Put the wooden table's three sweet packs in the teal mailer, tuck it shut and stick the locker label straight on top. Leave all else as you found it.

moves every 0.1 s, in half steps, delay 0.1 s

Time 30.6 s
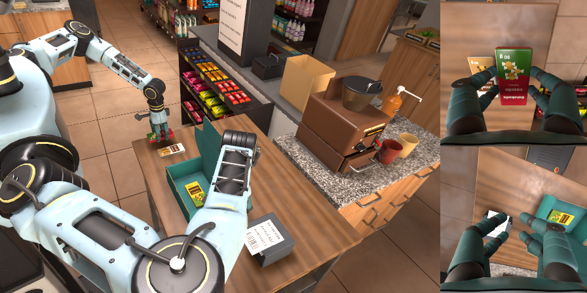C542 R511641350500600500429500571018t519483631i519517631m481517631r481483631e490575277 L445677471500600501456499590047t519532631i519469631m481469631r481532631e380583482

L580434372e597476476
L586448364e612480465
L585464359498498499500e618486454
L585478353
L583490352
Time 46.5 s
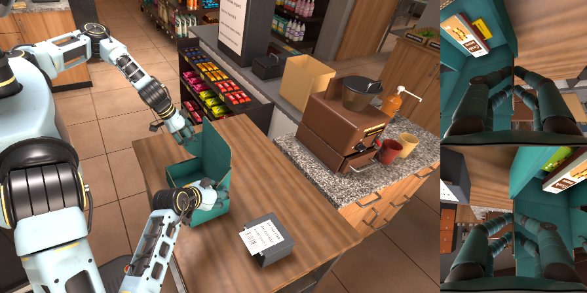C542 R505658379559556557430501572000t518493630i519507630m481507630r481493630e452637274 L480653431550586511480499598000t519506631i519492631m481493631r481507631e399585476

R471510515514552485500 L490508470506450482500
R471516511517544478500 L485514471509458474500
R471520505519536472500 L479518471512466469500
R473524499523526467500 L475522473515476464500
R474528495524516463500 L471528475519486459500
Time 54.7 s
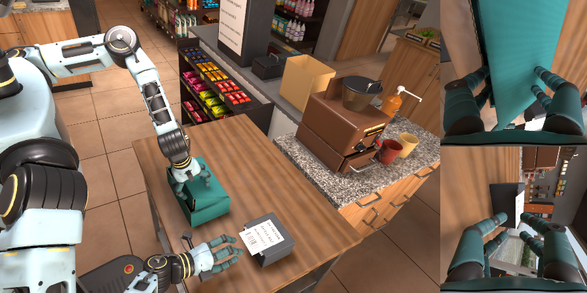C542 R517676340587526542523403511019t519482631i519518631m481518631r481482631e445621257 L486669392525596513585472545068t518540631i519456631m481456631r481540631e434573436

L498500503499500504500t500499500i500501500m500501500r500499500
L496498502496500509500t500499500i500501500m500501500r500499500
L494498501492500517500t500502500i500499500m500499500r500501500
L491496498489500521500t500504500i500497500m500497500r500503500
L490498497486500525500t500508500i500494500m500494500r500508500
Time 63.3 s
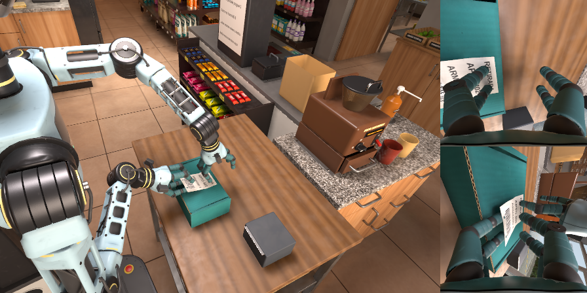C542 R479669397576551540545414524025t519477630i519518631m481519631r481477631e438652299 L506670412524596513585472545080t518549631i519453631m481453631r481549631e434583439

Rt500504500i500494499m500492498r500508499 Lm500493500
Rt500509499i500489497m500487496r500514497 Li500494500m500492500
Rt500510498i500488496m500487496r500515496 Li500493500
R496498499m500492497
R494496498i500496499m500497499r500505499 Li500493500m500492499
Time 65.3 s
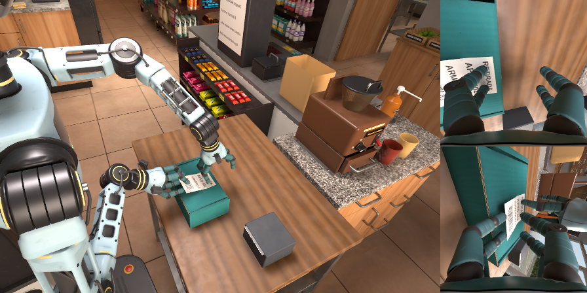C542 R475668395576551540545414524022t518481631i519519631m481519631r481480631e436652297 L506669412524596513585473545083t518549631i519450631m481447630r481549631e434583439

Lm500500501
Lm500501501
Li500496500m500502501
Lm500503501
hold
Lm500504501
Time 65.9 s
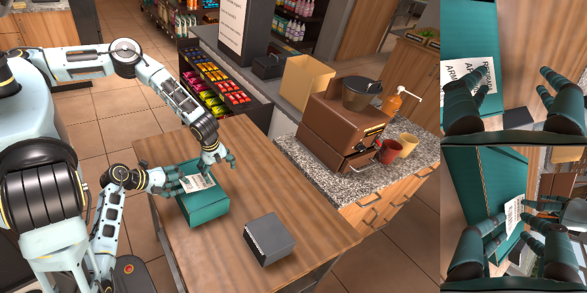C542 R475668395576551540545414524022t518481631i519519631m481519631r481481631e436652297 L506669412524596513585473545083t518549631i519451631m481448630r481549631e434583439

R502500501
Lm500505501
hold
Lm500506502
Lm500507502
hold
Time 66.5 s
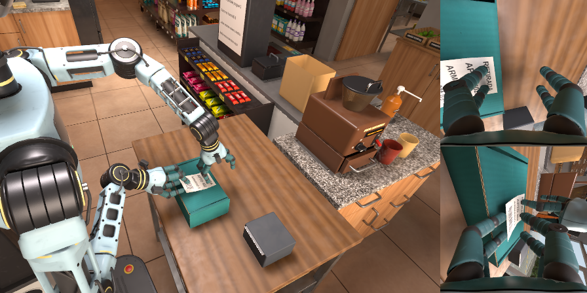C542 R475668395576551540545414524022t518481631i519519631m481519631r481481631e437652298 L506669412524596513585473545082t518549631i519451631m481448631r481549631e434583439

R489498489t500488500i500511501m500512500r500489500e503498490 L493512502m500508501e500492500
R473492469501500498500 L480510500e495482506
R476490439502500494500i500509500 L465510496504500495500e492478514
R501486410507500488500m500504500 L453510492502502497500i500492499m500506501e491474516
R528486388509502482500r500498500 L444508485i500490499m500502501
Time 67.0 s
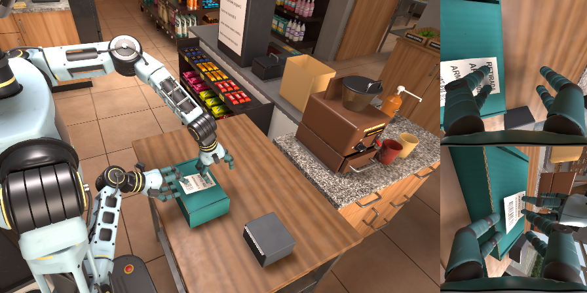C542 R472667389577550541544413523043t518470631i519529631m481530631r481471631e437649289 L503670411525596513585472545078t518549631i519456631m481456631r481549631e433579441

R546484377511502479500i500501500 L439508478i500488499m500498501
R554484373511502476500 L436508471i500487499m500496500
R556484371511502476500e569384387 L436510469i500485499m500493500
R555484376511500476500 L439510468501500498500m500492499
R553484382511500479500 L442510468i500485498m500491499
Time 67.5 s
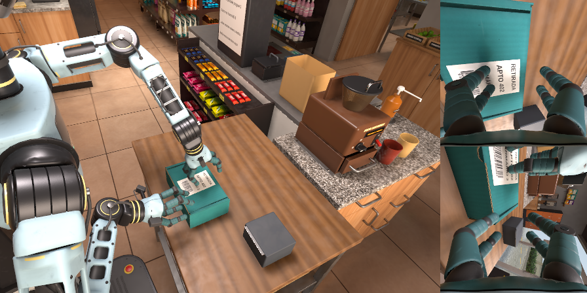C542 R482664364583535544531406516045t518469631i519530631m481530631r481470631e450628264 L492670406525596513585471544079t518549631i519454631m481457632r481549631e431574443

R542486409509500482500 L457510467m500492499
R525490444 L480508467i500485497m500492499
L508508476i500486498
R503498492 L534506496m500493499
L553506513i500492499
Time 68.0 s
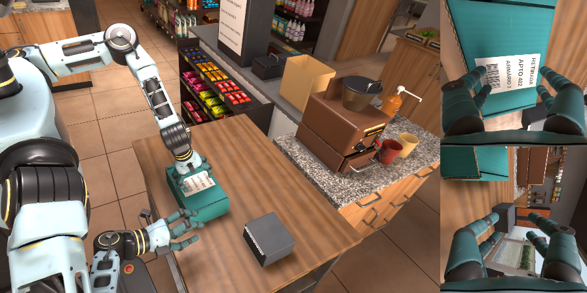C542 R488662349585525546522403512045t518469631i519530631m481530631r481470631e457615257 L487670401525596513585472544088t518549631i519445630m481450631r481549631e432575441

L565506527i500497500e509520484
L573504536i500504501m500502501e508522486
L575504540i500509502m500506501
L576502543i500513503m500509502
L571502542i500514503m500511502
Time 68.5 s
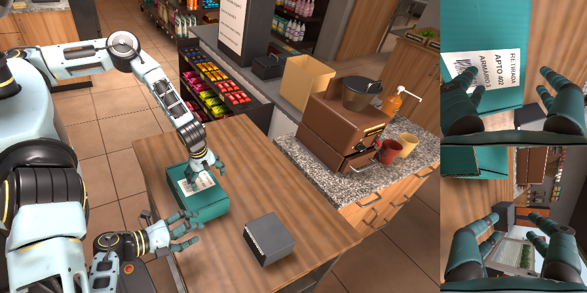C542 R489662349586525545522403512045t518469631i519530631m481530631r481470631e457615257 L500670405523596512586474544096t518549631i519438628m481442629r481549631e434580439

R499500502 L558490539i500516503m500511502
L533470533i500516502m500510502
L504442531i500513501
L477410533i500503500m500500501e474430543
L462396534i500498500m500497499e465418549
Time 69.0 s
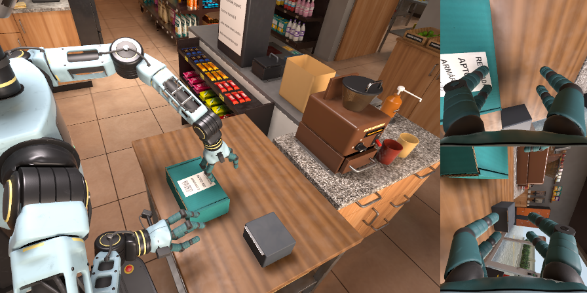C542 R489662349586525545522403512045t518469631i519530631m481530631r481470631e457615257 L508665412525596513585472544078t518549631i519455631m481454632r481549631e433578441

L457394533i500496500m500497499
L465416526
L478448516i500498500
hold
hold
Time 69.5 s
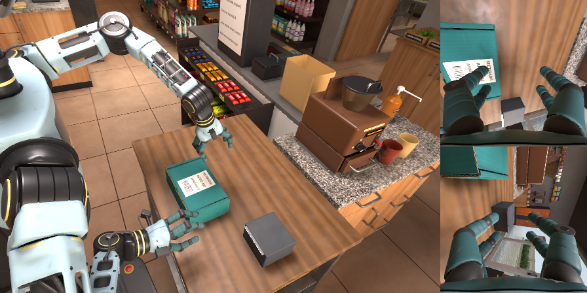C542 R489662349586525545522403512045t518469631i519530631m481530631r481470631e457615257 L502648418526596513585470544082t518549631i519452631m481451631r481549631e427567448

hold
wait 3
L496500502
R496500499
L496500502
hold
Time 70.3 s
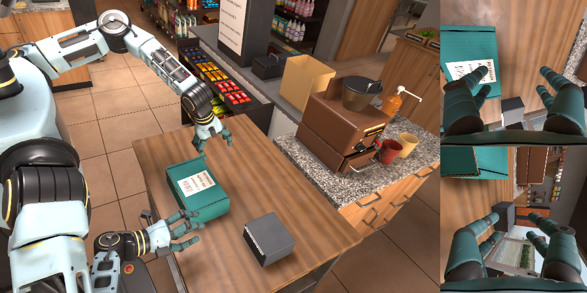C542 R489662349586525545522403512045t518469631i519530631m481530631r481470631e457615257 L502648418526596513585471544082t518549631i519452631m481451631r481549631e427567448

hold
hold
hold
hold
hold
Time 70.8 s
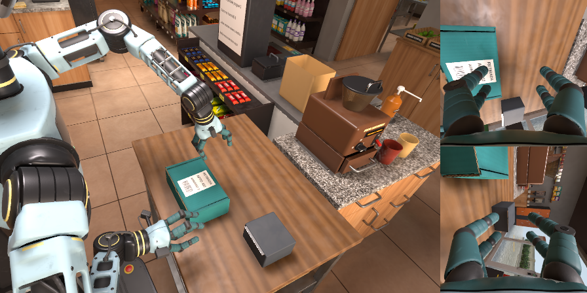C542 R489662349586525545522403512045t518469631i519530631m481530631r481470631e457615257 L502648418526596513585471544082t518549631i519452631m481451631r481549631e426567448

hold
hold
hold
hold
hold
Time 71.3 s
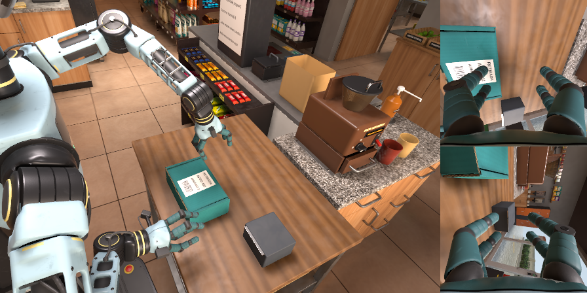C542 R489662349586525545522403512045t518469631i519530631m481530631r481470631e457615257 L502648418526596513585471544082t518549631i519452631m481451631r481549631e426567448

done
